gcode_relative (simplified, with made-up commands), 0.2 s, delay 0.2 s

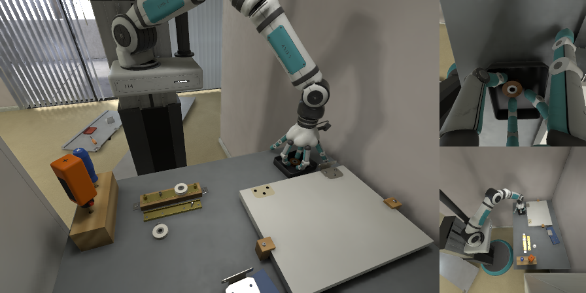R 474 470 21, 0 0 -100, 65 -76 0, 45, tips 0 -29 146, 103 -34 138, 18 25 146, -18 25 146, -96 -31 143. Camera 923 31 493, -76 26 -59, 31 95 1

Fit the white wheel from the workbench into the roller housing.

G91 G1 X3.3 Y-13.6 Z21.2 A-0.1 B0.1 C0.5 S47.0
M100 (thumb) 0.0 -1.3 0.0
M100 (index) 2.4 -0.8 -2.6
M100 (middle) 1.7 1.2 0.0
M100 (ring) -0.2 2.3 0.1
M100 (little) -2.9 -0.4 -2.6
